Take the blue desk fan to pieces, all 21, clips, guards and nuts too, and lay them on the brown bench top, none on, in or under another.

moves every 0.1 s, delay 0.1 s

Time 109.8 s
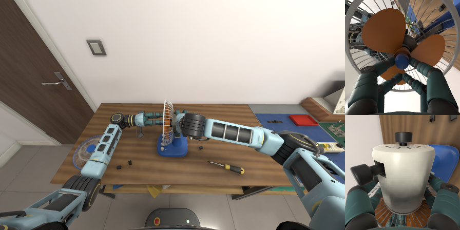C547 R508612338487575565498566425081t519453631i519550631m481550632r481453632e589581285 L486611344600496505501589545020t519517631i519481631m481494627r481506627e424611265 E500547

L501509497424500501500t500484494i500524490m500510495r500490495
L501509495424500501500t500482493i500525489m500511494r500489494
L501508493424500502500i500526489m500512494r500488494
L501507491425500502500t500484494i500522491m500509496r500492496
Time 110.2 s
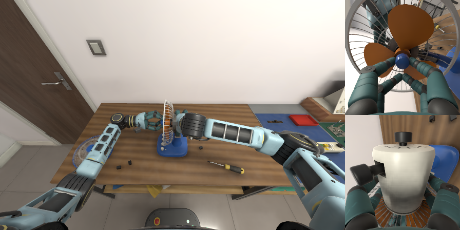C547 R508612338487575565498566425081t519453631i519550631m481550632r481453632e589581285 L486615344600503505499592461020t519517631i519481631m481494627r481506627e419609266 E500547

L501505490425500502500
L501503489424499502500e489492505
L501501488424499502500t500481492i500525489m500512493r500488494e489491505
L501498488424500502500t500478491i500529486m500516491r500484491e490491505
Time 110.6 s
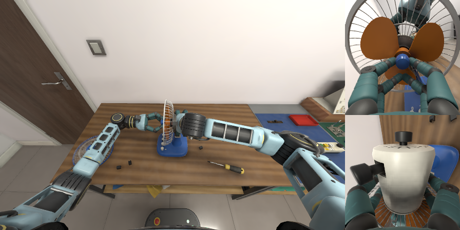C547 R508612338487575565498566425081t519453631i519550631m481550632r481453632e589581285 L486617341600508499497529404020t519517631i519481631m481494628r481506627e416607267 E500547

L500496488424500501500t500477489i500533483m500519488r500482489e492492506
L500494489424500501500t500476489i500534482m500519488r500481488e492493505
L501492490424500502500i500535481m500520487r500480488
L501490492425500502500t500476489i500537480m500521487r500479487
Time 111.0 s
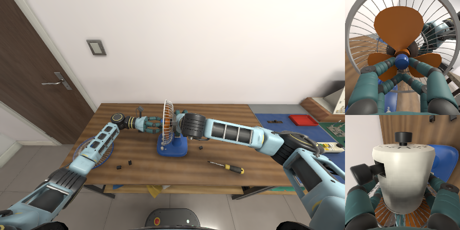C547 R508612338487575565498566425081t519453631i519550631m481550632r481453632e589581285 L486617338599507493497445416019t518516631i519481632m481495627r481505627e412605268 E500547

L501489494425500502500t501475488i500538479m500522486r500478486
L502489496425500502500t501475487i500539477m500523485r500477485
L502488498425501501500t500474487i500539476m500524484r500477484
L502489500424501501500t500473486i500540475m500525483r500476483e494491506
